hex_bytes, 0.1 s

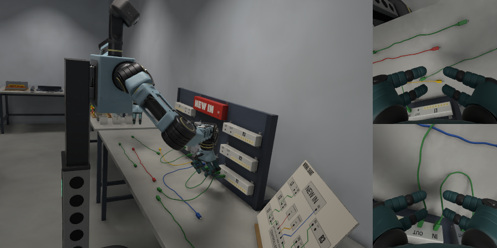R 133 501 1152, 5 100 4, -72 0 69, 24, tips 19 -20 109, 19 20 109, -19 21 110, -19 -20 109. L -278 417 1664, 3 100 0, -15 1 99, 24, tips 19 20 109, 19 -20 109, -19 -20 109, -19 20 109. Base. Camera 589, 2 22 97, 100 -9 0

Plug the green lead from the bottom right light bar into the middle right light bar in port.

88987C8297EB8066B9C88800800800800800800800800800800800800800800800800800800C89800800800800800800800800800800800800800800800
